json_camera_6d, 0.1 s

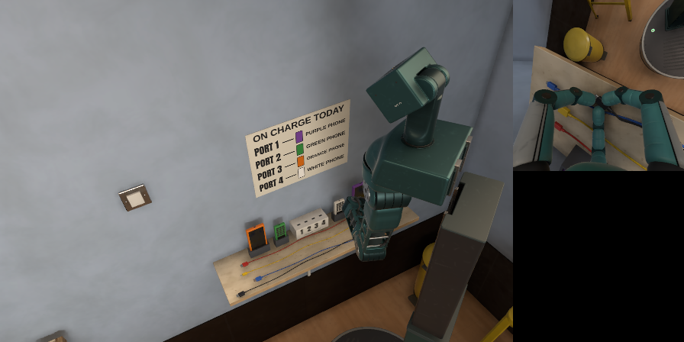R 559 236 1595, 52 58 63, -82 54 19, 14, tips 0 -14 137, 13 7 137, -14 8 137. Base. Camera 1285, -12 -75 -65
{"arm": {"position": [0.559, 0.236, 1.595], "rotation": [0.231, 0.612, -0.756, -0.821, 0.540, 0.186], "gripper": 0.014, "thumb": [0.000, -0.014, 0.137], "index": [0.013, 0.007, 0.137], "middle": [-0.014, 0.008, 0.137]}, "base": [0.000, 0.000, 0.000]}

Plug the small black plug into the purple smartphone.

{"arm": {"position": [0.559, 0.236, 1.595], "rotation": [0.231, 0.612, -0.756, -0.821, 0.540, 0.187], "gripper": 0.000, "thumb": [0.000, -0.015, 0.137], "index": [0.010, 0.005, 0.134], "middle": [-0.011, 0.006, 0.135]}, "base": [0.000, 0.000, 0.000]}
